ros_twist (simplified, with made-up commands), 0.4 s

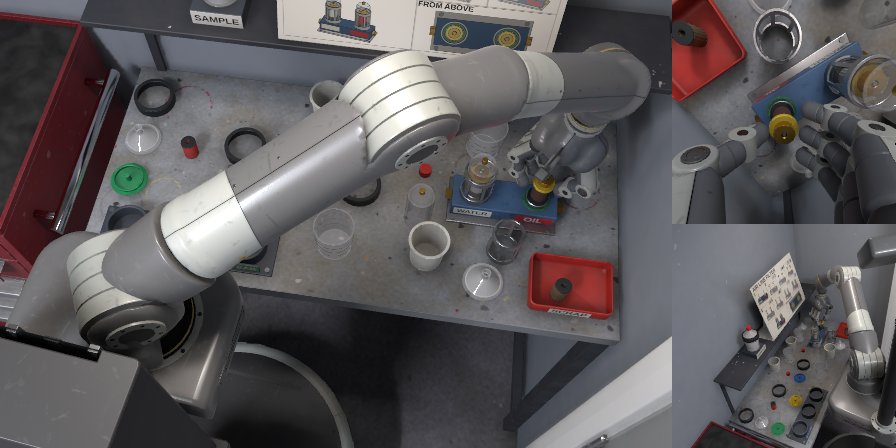R 504 -516 127, 3 5 -100, 48 87 6, 34, tips 0 -30 175, 30 27 178, 0 27 178, -30 26 178. Base. Camera -183 -330 1199, 43 12 -90, 24 -97 -1

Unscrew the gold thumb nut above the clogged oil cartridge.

twist: {linear: {x: -0.003, y: 0.000, z: 0.000}, angular: {x: -0.02, y: -0.01, z: -2.01}}
gripper: {position: 0.034}
thumb: {thumb_x: 0.000, thumb_y: 0.000, thumb_z: 0.000}
index: {index_x: 0.000, index_y: 0.000, index_z: 0.000}
middle: {middle_x: 0.000, middle_y: 0.000, middle_z: 0.000}
ring: {ring_x: 0.000, ring_y: 0.000, ring_z: 0.000}
cmd_vel: {linear: {x: 0.000, y: 0.000}, angular: {z: 0.000}}
